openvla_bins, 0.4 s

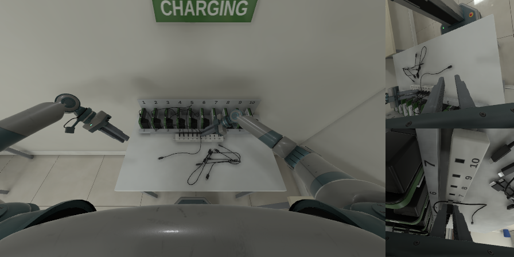R 67 33 869, -70 39 60, 0 84 -55, 15. L -353 54 666, 55 58 60, -83 31 46, 27. Base. Head 0 56. Camera 805, 0 -56 -83

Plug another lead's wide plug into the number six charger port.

128 128 128 128 128 128 0 128 128 128 128 128 128 53 128 128 128 128 128
